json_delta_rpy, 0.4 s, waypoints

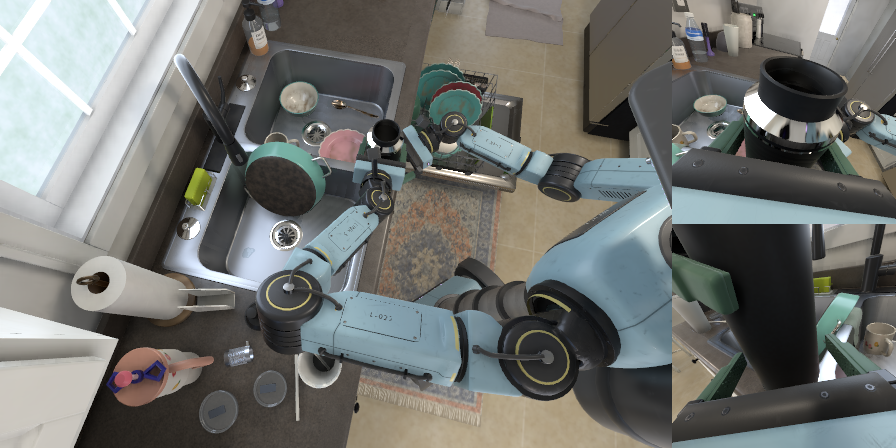R 488 110 1003, 10 97 -22, 99 -10 0, 110. L 496 110 1095, 69 -64 -34, -69 -73 -2, 84. Camera 161 431 1833, 29 -15 -95, -52 -85 -3

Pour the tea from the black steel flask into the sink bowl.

{"right": {"position": {"x": -7.4, "y": -43.9, "z": 10.4}, "rotation": {"roll": -2.1, "pitch": 0.1, "yaw": 0.4}}, "left": {"position": {"x": -0.9, "y": 78.0, "z": 10.7}, "rotation": {"roll": -1.1, "pitch": 0.9, "yaw": 9.0}, "grip": 0.68}}
